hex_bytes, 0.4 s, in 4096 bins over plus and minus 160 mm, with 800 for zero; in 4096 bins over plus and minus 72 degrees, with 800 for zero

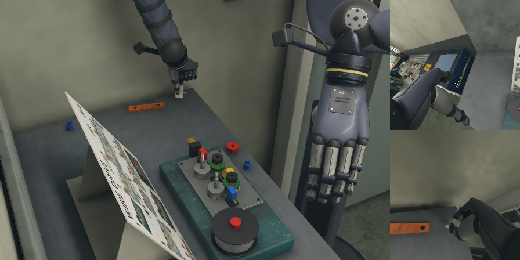R -46 799 1216, 0 100 0, 28 0 96, 1, tips 15 35 124, 16 59 126, 6 44 65, -10 40 58, -22 41 53. L 194 500 539, 0 100 0, 26 0 97, 96, tips 15 12 123, 21 -106 124, 4 -106 125, -13 -107 122, -28 -104 102. Camera 1739, 0 62 78, 100 0 0

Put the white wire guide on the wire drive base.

64150B5F88038028E4FF580080080080080080080180E7E57F48037FA7FE8077F2800800800800800800000800800800800800800800800800800800800800800800
